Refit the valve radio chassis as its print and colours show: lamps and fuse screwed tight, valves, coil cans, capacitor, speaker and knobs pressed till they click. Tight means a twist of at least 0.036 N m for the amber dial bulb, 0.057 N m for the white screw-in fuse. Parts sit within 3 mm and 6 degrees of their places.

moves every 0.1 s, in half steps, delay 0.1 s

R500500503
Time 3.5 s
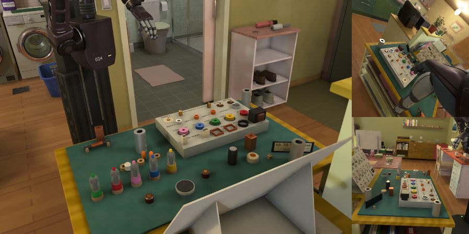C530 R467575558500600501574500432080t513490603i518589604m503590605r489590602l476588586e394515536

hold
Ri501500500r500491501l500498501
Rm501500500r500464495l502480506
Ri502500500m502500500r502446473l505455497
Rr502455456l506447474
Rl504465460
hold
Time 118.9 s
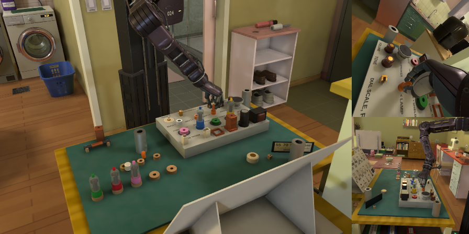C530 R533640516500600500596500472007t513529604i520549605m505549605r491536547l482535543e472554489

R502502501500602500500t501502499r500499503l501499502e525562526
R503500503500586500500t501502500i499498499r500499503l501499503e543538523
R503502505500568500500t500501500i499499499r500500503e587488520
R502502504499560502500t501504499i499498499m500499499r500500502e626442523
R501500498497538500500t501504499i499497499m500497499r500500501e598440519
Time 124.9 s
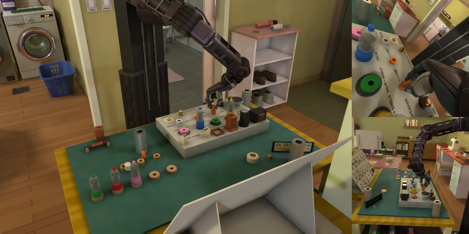C530 R533640516500600500424500565006t513530604i520549605m505550605r492534551l482534546e504553502

R497500503500608500500t501507498i500497499m500497499r500500498
R499498504500608500500t501505498i500498499m500498499r500500498l500500498
R499500504498608499500t501504499r500501499l500501499
R499500504500608497500t501503499i500499499m500499499
R500498503501608498500t501505499i499498500m500498500r499501501l500500501
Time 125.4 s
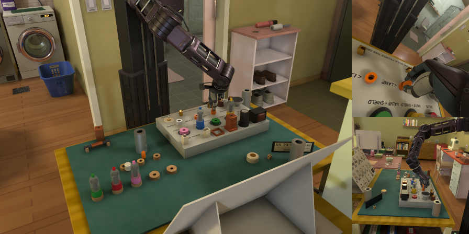C530 R533640516500600499512500599008t513529604i520550605m506550605r492534549l482535544e485552492

R500498503501608498500t501508498i499497499m499497499
R500498503500608500500t501510497i499495499m499496498r500501499l500500499
R502498504500604500500t501509497r500501498
R503498505501602498500t500506498i500498499m500498499e518454497
R503498503500602497500t500505499m500499500
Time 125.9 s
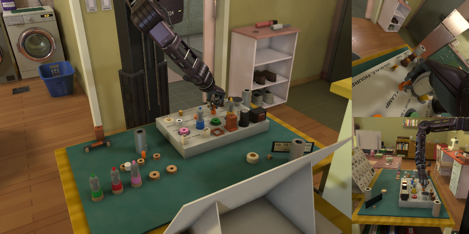C530 R533640517500600501587499549007t513528605i520548605m505548604r492536548l482535544e478543488

R500500500497608500500t501507498i500501500m501501501r500500501l500500501e494512501
R502498501500610500500t501508498i499499500e466550501
R500500503499608502500t501508498e451584506
R502500501499608502500t501506498e468592517
R502500501499608502500t501505499i500499500r500500501l501499501
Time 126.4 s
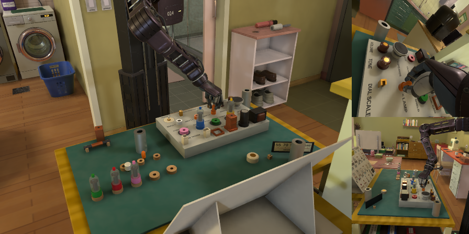C530 R533640517500600500590500456008t513529605i520550605m506550605r492535549l481535544e473555490

R502500501500598500500t501503499e532556527
R502502504500584500500t501503499r500499502l501499502e570512521
R503502503500572500500t501502499i500499499r500499502e625452525
R503500500497550500500r500499502l500500502e612440522
R503498497i499498499r500500502
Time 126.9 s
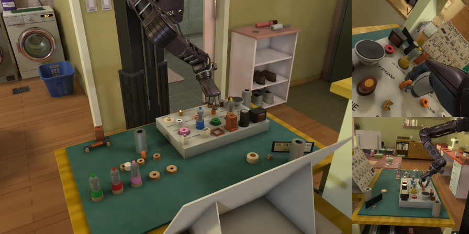C530 R533641517500600501540500408009t513529604i520550605m506551605r492534552l482534547e492555496

Rt501507498i499496499m499497498r500500501
Rt502512497i499494499m499495498r500500498l500500499
Rt502515495i499493498m499494497l500500498
Rm500496498
Rt501509497i499496498m500498499
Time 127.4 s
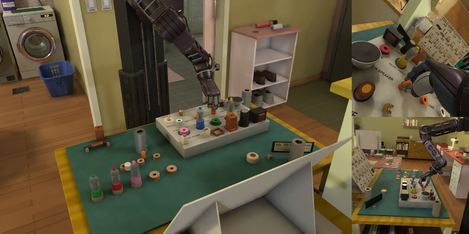C530 R533640517500600500538500408006t513530604i520549605m505548604r492534550l482534546e493554496

R503500500500498500500t500501500i500499500m500501500r500500501l500500501
R503498500500480500500t500498500i500502500m500502500
R502498501500442500500t500496500i500504500m500504500e464490481
R499500504500408500500i500504500m500504500r500500501e421496467
R497500503500392500500e394502465
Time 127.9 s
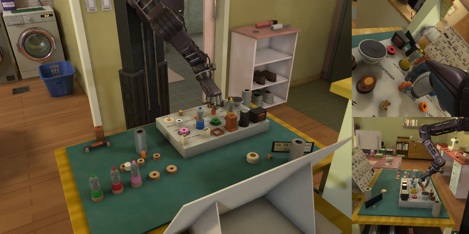C530 R533640517500600500568500427013t513526605i520552605m505552604r492534551l482534547e486553492

R496500502500388500500i500502500e396498472
R497498500498390499500t500499500m500501501r500500502l500500501
R500498503500388497500
R503498503501388498500m500501501l500500501
R502500501502388501500r500500502l501499502
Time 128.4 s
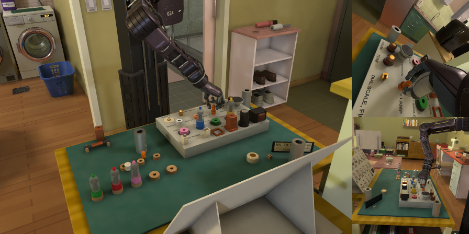C530 R533640516501600499599500516016t513524604i520554605m505554605r492534553l481534548e473546488

R500500503502390501500l501499502
R500498503500390500500
R500498503500390500500l500500501e545510514
R502498504500390500500e531534515
R497500503499392502500e529550518
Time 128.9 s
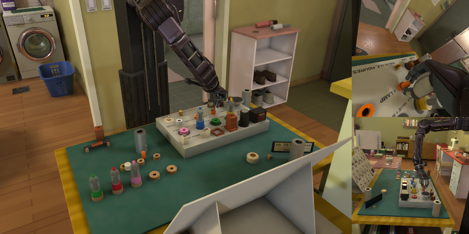C530 R534640516501600500540499591017t513524604i520554605m505554605r492534555l482533550e485545490

R497500500499392502500e544544526
R497500500499390502500
R499500504499392502500
R501498506499390502500
R501498506499390502500
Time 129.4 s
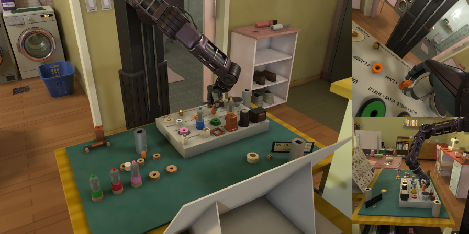C530 R533641516501600500447500585017t513524604i520554605m505554605r492534555l482533550e500552499

R499498504499390502500
R499498504499392502500
R499498504499390502500
R499500504500390500500e541476531
R499500504500390500500
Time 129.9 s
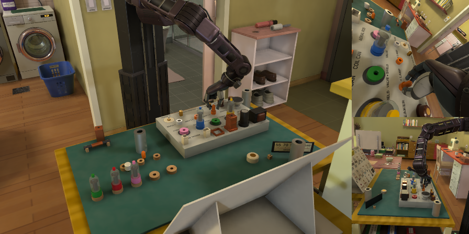C530 R533640516500600500400500503017t513524604i520554605m505554605r492534555l482533550e513549508

R499498504500392500500
R499498504498392499500
R499498502498392499500e514476509
R499500502499392502500e498488496
R499498502499408502500
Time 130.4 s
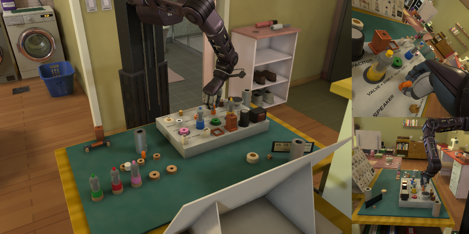C530 R533640516500600500442500418017t513524604i520554605m505554605r492534555l482533550e517543511

R500498503500450500500
hold
hold
hold
R499500502t500505500i500496500m501496500
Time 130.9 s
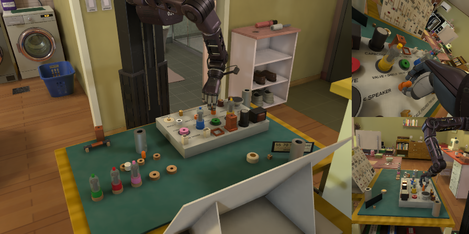C530 R533640516499600500462500408017t513524604i520554605m505554605r492534555l482533550e517542511

R499500502498504499500
R499500502498506499500i500496500
R500498503500512500500t501509497i499497499m500496498
R500498503500546500500t502519492i499493497m499493496r500500498l500500498
R500500500500584500500t501513495i499496498m499495497l501500498
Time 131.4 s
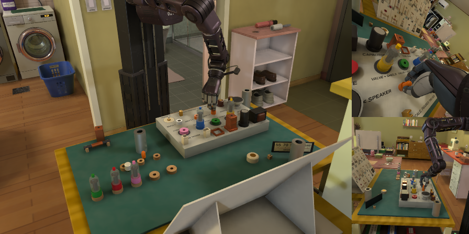C530 R533640517500600500448500414007t513529604i519549605m506550605r492534555l482533550e517543511

R500500500500604500500t501514495i499495498m499494497r500500498
R500498500500610500500t502519492i499493497m500492496r500500498l501501498
R499498502500610500500t503522490i499491496m500490495r500500498
R499498502500610500500r500500498l500500498
R499498502500608500500i498491497m499489495r500500498l500500498e476516483
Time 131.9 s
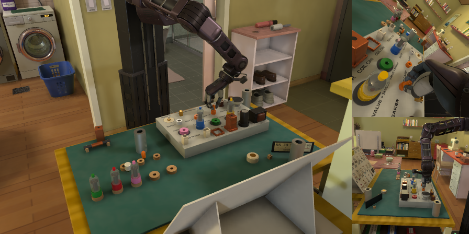C530 R533641516500600500400500493005t513531603i520548604m506550604r492534552l483534546e512551508

R499498502500608500500t502521491i498492497r500500498e477504481
R499498502498608499500t502520492r500500498l500500498
R497500503498608499500t502518493i498493498m499491496r500500498
R499500504500610500500t501516494i498494498m500492496r500501498l500501498
R499498504501610498500t501514495m500493497
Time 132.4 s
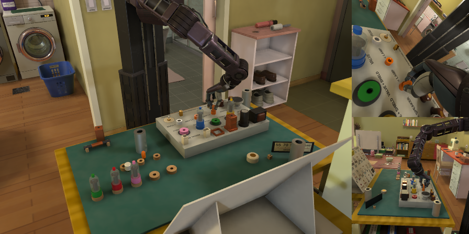C530 R533641516500600500438500579006t513530604i519549604m505549604r492534549l482534544e501553500

R500498503500610500500t501513495i499495498m500494497
R500500503500608500500t501512496m500495498r499501499
R500500503500606500500t500511496i500496498l500501500
R500498503498606499500i500495498
R500498503498610499500t500513496r500501499
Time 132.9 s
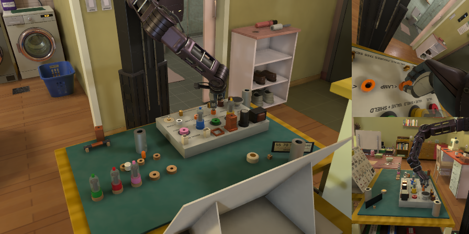C530 R533641516500600500531501595006t513530604i520549604m506549605r491536547l482535543e481551491

R500500503501608498500t501514495i499494498m499493497
R502498504501608498500t501515494
R505498504501606498500t501515495e521450497
R506498502501604498500t501514495e520476501
R503498500499604502500i499497499e494512501
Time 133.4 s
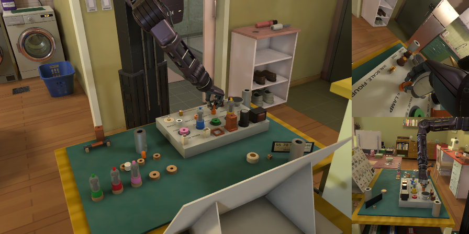C530 R533641517501600501595499530006t512529604i520547604m505548604r492536547l482535543e479542488

R502498501497606500500t501514495m500495498e466550501
R502500501497606500500t501513496m500496499e454578506
R502500501499608502500t501512496i499498499e468590517
R501500498499610502500t501511497
R503500500499598502500t501509497i499497499e531554525
